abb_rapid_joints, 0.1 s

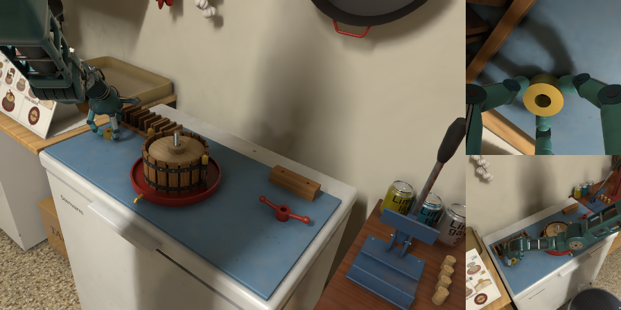R joints -37 38 39 -36 -39 -124, 565 308 31, 12 8 -99, -99 -4 -12, 38, tips 0 -26 152, 23 13 152, -25 14 152. Torso joints 811. Base. Camera -188 -418 611, 78 30 -54, 41 -91 8
MoveAbsJ [-36.6,37.6,38.9,-35.6,-39.2,-123.7], vmax, fine, tool0;
g_MoveTo 37.7;
Set_thumb [0.0,-26.0,152.1];
Set_index [23.3,13.4,152.2];
Set_middle [-24.7,14.3,152.3];
Set_torso [811.3];
Set_base [0.0,0.0,0.0];

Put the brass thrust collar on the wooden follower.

MoveAbsJ [-36.6,37.2,39.9,-35.2,-39.6,-124.2], vmax, fine, tool0;
g_MoveTo 21.9;
Set_thumb [0.0,5.4,133.7];
Set_index [-16.2,-9.0,122.8];
Set_middle [15.2,-8.7,122.8];
Set_base [-0.1,0.0,0.0];
